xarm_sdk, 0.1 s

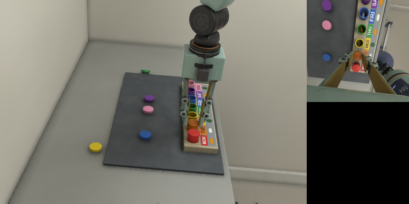R 553 -7 78, 0 0 -100, -84 -55 0, 37. Base. Camera 103 904 766, 47 -70 -54, -80 -59 7
arm.set_servo_cartesian([552.8, -6.9, 77.5, -180.0, 0.2, -56.6])
arm.set_gripper_position(177)
base.move(0.0, 0.0, 0.0)

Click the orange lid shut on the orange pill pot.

arm.set_servo_cartesian([552.8, -6.9, 76.5, -180.0, 0.2, -56.6])
arm.set_gripper_position(241)
base.move(0.0, -0.1, 0.0)
